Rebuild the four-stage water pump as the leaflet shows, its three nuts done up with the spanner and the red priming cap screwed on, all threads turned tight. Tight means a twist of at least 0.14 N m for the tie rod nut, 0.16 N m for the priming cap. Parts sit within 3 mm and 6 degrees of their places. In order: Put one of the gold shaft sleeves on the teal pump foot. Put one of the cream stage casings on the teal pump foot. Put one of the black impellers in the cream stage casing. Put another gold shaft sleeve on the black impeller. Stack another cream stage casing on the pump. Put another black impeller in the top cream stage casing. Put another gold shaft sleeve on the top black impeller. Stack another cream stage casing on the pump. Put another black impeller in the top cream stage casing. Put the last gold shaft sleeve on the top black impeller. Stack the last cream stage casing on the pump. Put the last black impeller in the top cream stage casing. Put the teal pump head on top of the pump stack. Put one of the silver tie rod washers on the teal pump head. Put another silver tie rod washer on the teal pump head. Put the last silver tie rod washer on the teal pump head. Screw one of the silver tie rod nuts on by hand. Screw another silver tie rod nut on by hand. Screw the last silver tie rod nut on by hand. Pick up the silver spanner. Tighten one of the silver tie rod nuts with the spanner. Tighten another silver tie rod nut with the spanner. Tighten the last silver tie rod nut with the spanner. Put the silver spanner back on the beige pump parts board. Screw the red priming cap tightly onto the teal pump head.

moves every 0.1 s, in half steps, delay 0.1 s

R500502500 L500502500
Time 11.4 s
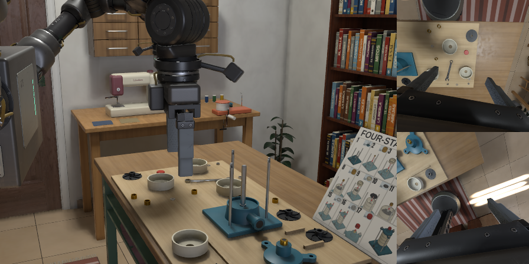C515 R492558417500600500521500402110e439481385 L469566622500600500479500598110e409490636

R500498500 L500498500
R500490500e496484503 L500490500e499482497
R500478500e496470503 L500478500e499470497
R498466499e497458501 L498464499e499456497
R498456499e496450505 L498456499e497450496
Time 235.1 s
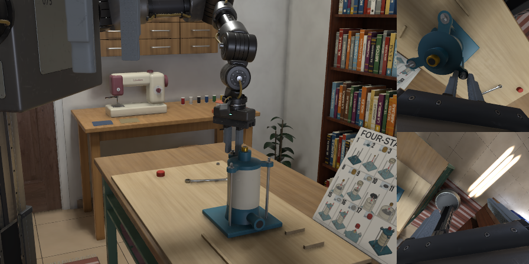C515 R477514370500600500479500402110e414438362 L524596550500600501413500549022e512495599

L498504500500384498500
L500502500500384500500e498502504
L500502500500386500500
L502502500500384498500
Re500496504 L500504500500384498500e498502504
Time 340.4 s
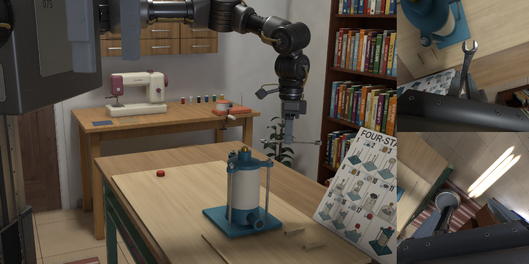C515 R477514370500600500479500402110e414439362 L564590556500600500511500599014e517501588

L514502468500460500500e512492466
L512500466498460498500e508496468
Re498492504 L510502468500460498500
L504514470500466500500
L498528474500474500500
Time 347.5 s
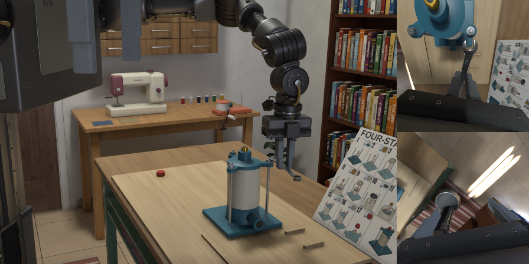C515 R477514369500600500479500402110e414438362 L553592510500600500598500519014e521494555

L440496473500490500500e498484498
L426502467500488500500e498488494
L422502465500486500500e500498496
L430514473500488500500e500504492
L444524483500492502500
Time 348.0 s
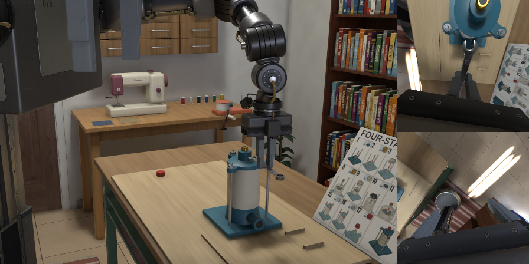C515 R477514370500600500479500402110e414438362 L538590503501600500596499528014e521492554

L468530498500496502500
L484528504
L496520506
hold
hold
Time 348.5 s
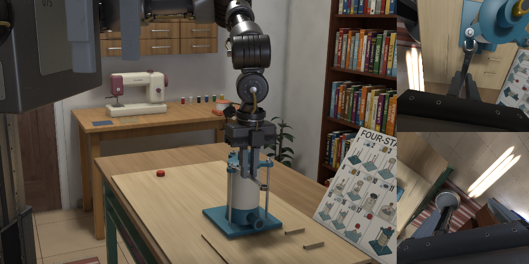C515 R477514370500600500479500402110e414438362 L530596502500600500595500532014e522497553

hold
hold
hold
L496500510500498500500
L492500518500496500500
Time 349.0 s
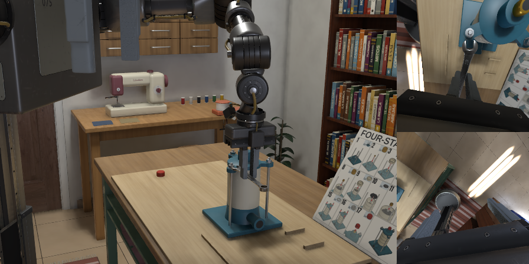C515 R477514369500600500479500402110e414438362 L530596501500600500595500532014e522497553

L488500520
L488502516
L492502512
L492502508500502500500
L488502502500514500500
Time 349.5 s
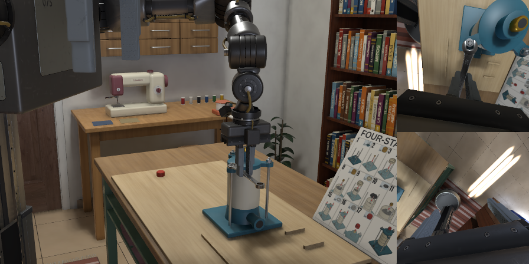C515 R477514370500600500479500402110e414438362 L528596505500600500594500534014e522496557

L482502498500528500500
L478502494500538500500
L474500496500540500500
L474500496500540500500
L474500498500540502500e498480492
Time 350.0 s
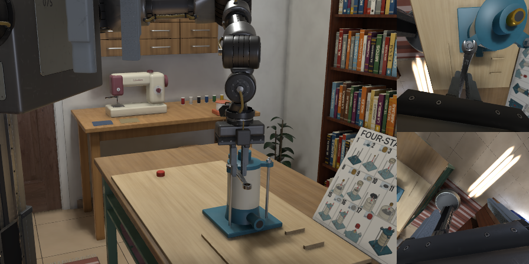C515 R477514369500600500479500402110e414438362 L524596505501600500599499511014e522496557

L474502500500540502500
L474502502500540502500
L474502504500540500500
L474502506500540500500
L474502508500540502500
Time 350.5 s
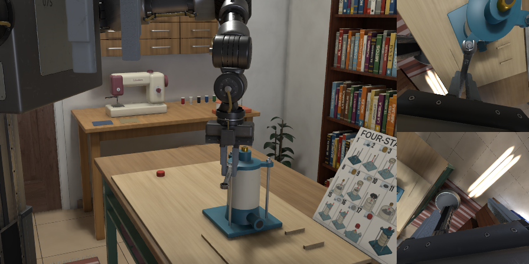C515 R477514369500600500479500402110e414438362 L518596505501600500597499477014e521494556

L474500510502540502500
L474500512502540502500
L476502512502538502500e498482498
L484502508500526502500
L490502506
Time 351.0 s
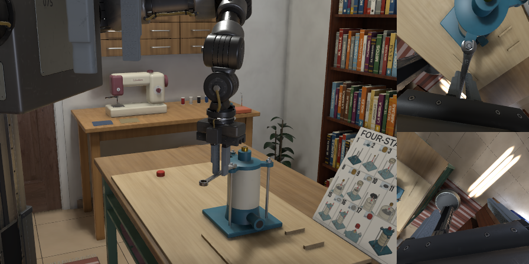C515 R477514369500600500479500402110e414438362 L513596507500600500583500444014e521492556

hold
hold
L488502508500516500500
L482502514500532500500
L478502518502540500500
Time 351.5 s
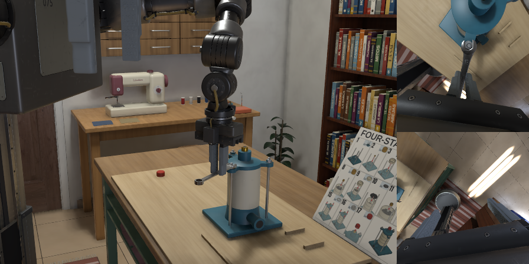C515 R477514369500600500479500402110e414438362 L511596508501600499578499437014e521491557

L480502518502538502500
L484502514502526502500
hold
hold
hold
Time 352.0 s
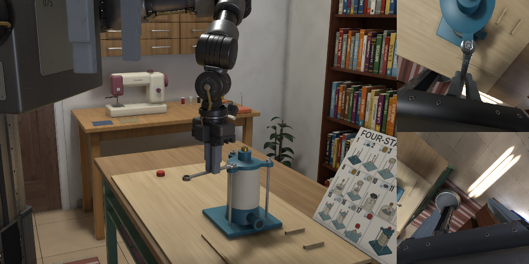C515 R477514369500600500479500402110e414438362 L509596510501600499563499422014e521491558

L498502502500496502500
L498502496500488502500
L494502488500486502500
L490500478500488500500
L482494472
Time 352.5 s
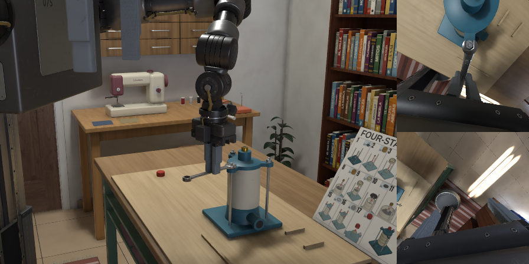C515 R477514370500600500479500402110e414438362 L508596509500600500568500426014e521491557

L480488474
L484476484500498500500e494468482
L492470500500498500500
L500478522500496500500
L507490542
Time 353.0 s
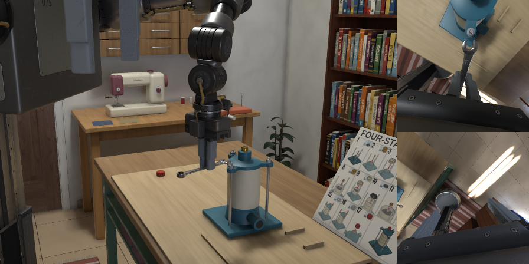C515 R477514369500600500479500402110e414438362 L505590506500600500570500428014e520487554

L513500566500494500500
L517502580500492500500
L517502584500490500500
L515504578500490500500
L513516566
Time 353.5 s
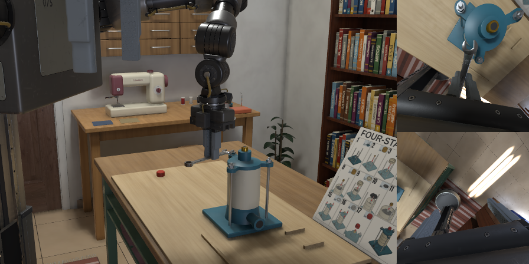C515 R477514370500600500479500402110e414438362 L509590522500600500574500433014e520487569

L511528550500496500500e491526560
L510532532e493532540
L506526516
L504514506
hold
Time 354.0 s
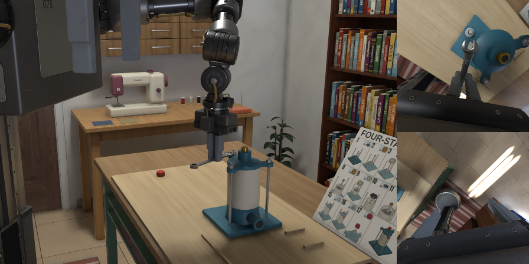C515 R477514370500600500479500402110e414439363 L511596532500600500576500435014e518493582

hold
hold
L500504500
L504504504
L508502514500498500500
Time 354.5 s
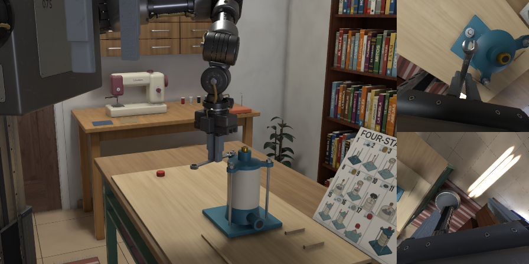C515 R477514369500600500479500402110e414439363 L511596532500600500576500435014e518493582

L510500520
L510500520
L508502516
L506502512
L500502512500508500500
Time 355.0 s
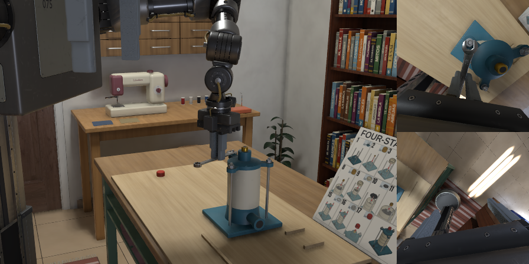C515 R477514370500600500479500402110e414439363 L513596536500600500576500435014e517493587

L492502512500522500500
L486502514500534500500
L484502516500538500500e494502520
L484502520500540500500e492506524
L484502520502540500500e492508528
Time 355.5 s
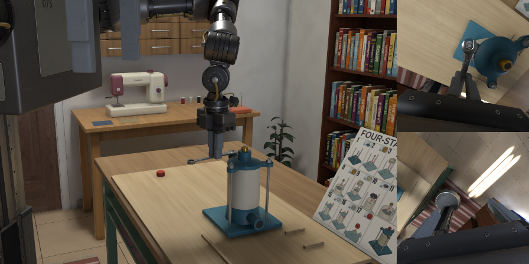C515 R477514369500600500479500402110e414438363 L511596540500600499559499419014e516494590

L486502522502538500500e492498520
L488502522502540502500
L490502522500540502500
L492502524500540500500
L492502524500540500500
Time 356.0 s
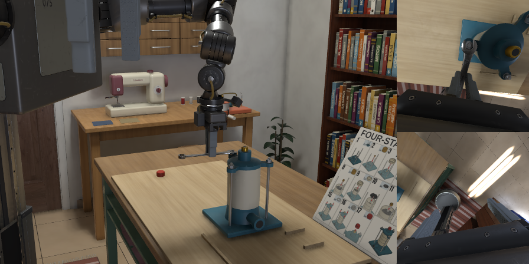C515 R477514369500600500479500402110e414438362 L508596545500600500528499404014e514496595

L494502524502538500500
L496502526502538500500
L498502526502540500500
L500502522502532500500
L500502514502518500500
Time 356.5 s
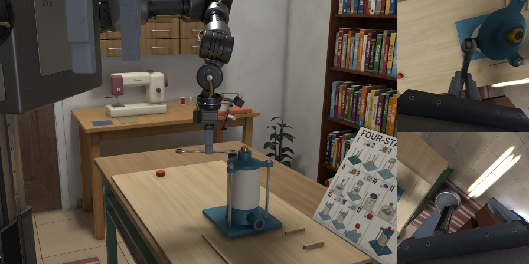C515 R477514369500600500479500402110e414438362 L507596550500600500493500400014e511496602

hold
hold
hold
L500502512500514500500
L502502520500530500500e486502528
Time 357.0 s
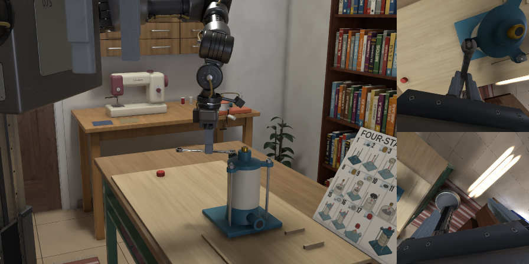C515 R477514369500600500479501402110e414438362 L507596551500600500488500401014e510496603

L504502526500540500500e482504534
L506502526502538500500
L504502520502526500500
hold
hold
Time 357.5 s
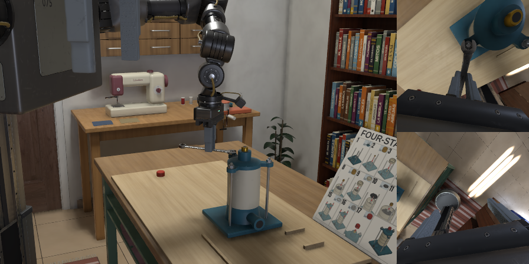C515 R477514369500600500479500402110e414438362 L508596555500600499464499407014e507498608

hold
hold
L504502514500516500500
L508502520502530500500
L508502518502526500500
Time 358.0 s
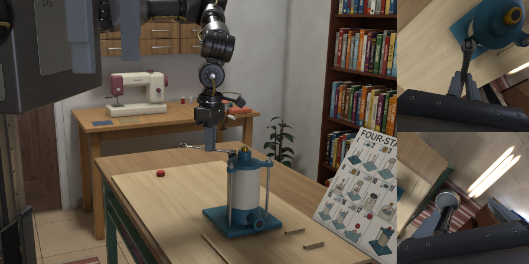C515 R477514369500600500479501402110e414438362 L508596556500600499458499409014e507498609

hold
hold
hold
L500502502502494500500
L496502500500488500500
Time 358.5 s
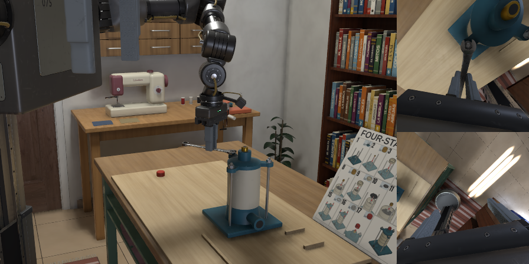C515 R477514369500600500479500402110e414438362 L509596557500600500452500412014e506498610

L486502500500486500500
L474500502500488500500
L466492506
L468484508500496500500
L478478514500496500500
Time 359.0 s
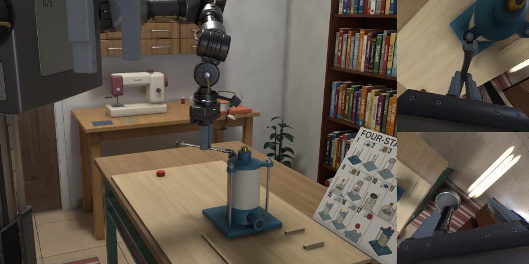C515 R477514369500600500479500402110e414438362 L504595558500600500459500409014e506498610

L488480522500494500500
L498494534500490500500
L503514550500488500500
L509530568500482500500
L513538582500478500500
